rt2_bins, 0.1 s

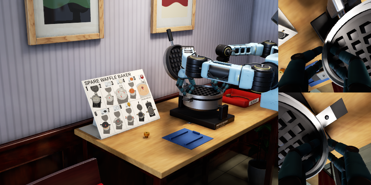R 443 -89 167, 1 0 -100, -54 -84 0, 11, tips 19 -17 130, 19 11 131, -19 11 131, -19 -17 130. L 556 86 165, 1 -1 -100, -54 -84 0, 11, tips 19 18 130, 19 -9 130, -19 -9 130, -19 17 130. Base. Camera -495 1502 664, 68 -68 -28, -71 -71 1

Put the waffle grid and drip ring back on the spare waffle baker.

0 127 128 126 128 128 128 255 128 128 128 128 128 128 128 128 128 128 128 128 127 128 126 128 128 128 255 128 128 128 128 128 128 128 128 128 128 128 128 128 128 128
